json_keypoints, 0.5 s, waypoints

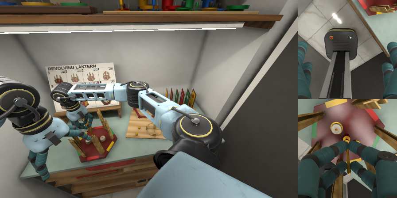R 579 -216 978, 0 -3 -100, -7 -100 3, 0, tips 19 -6 130, 19 8 130, -19 12 131, -19 -8 131. L 404 -80 1114, 0 0 -100, 0 -100 0, 112, tips 19 66 131, 19 -66 131, -19 -66 131, -19 66 131. Base. Head -60 39. Camera 98 -75 1458, 39 -67 -63, -86 -50 0
{"right": {"points": [579.0, -212.1, 1098.0, 580.0, -205.9, 977.7, 578.7, -225.9, 978.4], "thumb": [18.6, -6.4, 130.4], "index": [18.6, 8.3, 130.2], "middle": [-18.6, 11.5, 130.8], "ring": [-18.6, -7.7, 130.6]}, "left": {"points": [404.2, -79.8, 1233.6, 403.9, -145.4, 1113.4, 403.9, -13.7, 1113.7], "thumb": [18.6, 66.1, 131.0], "index": [18.6, -66.1, 131.0], "middle": [-18.6, -66.1, 131.0], "ring": [-18.6, 66.1, 131.0]}, "base": [0.0, 0.0, 0.000], "head": [-1.044, 0.684]}

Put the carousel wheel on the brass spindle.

{"right": {"points": [578.7, -211.4, 1097.5, 580.5, -196.1, 977.0, 577.9, -234.3, 978.2], "thumb": [18.6, -17.4, 131.4], "index": [18.6, 17.3, 131.2], "middle": [-18.6, 16.6, 131.8], "ring": [-18.6, -17.7, 131.2]}, "left": {"points": [404.0, -80.3, 1233.6, 403.8, -146.0, 1113.6, 403.8, -14.3, 1113.7]}, "base": [0.0, 0.1, 0.001], "head": [-1.041, 0.685]}
